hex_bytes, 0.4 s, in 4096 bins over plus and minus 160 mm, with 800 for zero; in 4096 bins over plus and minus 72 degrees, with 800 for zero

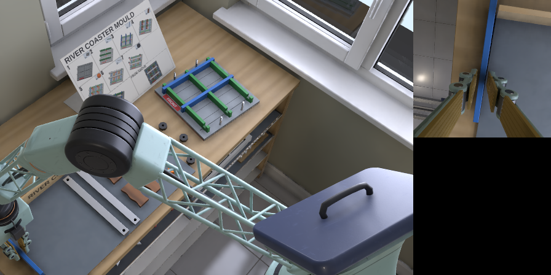R -434 1445 531, -2 100 -6, 64 6 77, 21. Camera 2289, 8 83 56, 100 -9 0

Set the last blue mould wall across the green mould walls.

801806807800800800FF8
